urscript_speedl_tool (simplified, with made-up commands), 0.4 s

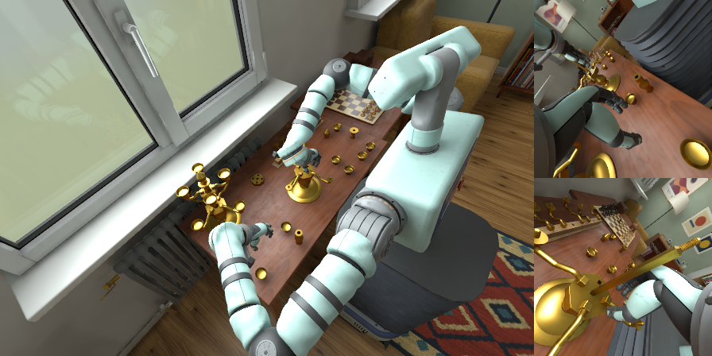R 84 747 617, 9 100 -2, 67 -5 74, 30, tips 13 16 105, 20 59 105, 5 59 105. L -104 787 350, 0 100 0, -65 0 -76, 48, tips 12 -9 104, 20 -70 105, 6 -69 105. Base. Camera 909, -9 79 61, 99 11 0

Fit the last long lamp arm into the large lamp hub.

right: speedl(in_tool([0.000, 0.000, -0.004, 0.00, 0.00, 0.00]), a=5)
right: rq_move(171)
right: set_thumb([0.000, 0.000, 0.000])
right: set_index([0.000, 0.000, 0.000])
right: set_middle([0.000, 0.000, 0.000])
left: speedl(in_tool([0.000, 0.000, 0.000, 0.00, 0.00, 0.00]), a=5)
left: rq_move(104)
left: set_thumb([0.000, 0.000, 0.000])
left: set_index([0.000, 0.000, 0.000])
left: set_middle([0.000, 0.000, 0.000])
set_base([0.000, 0.000, 0.000])
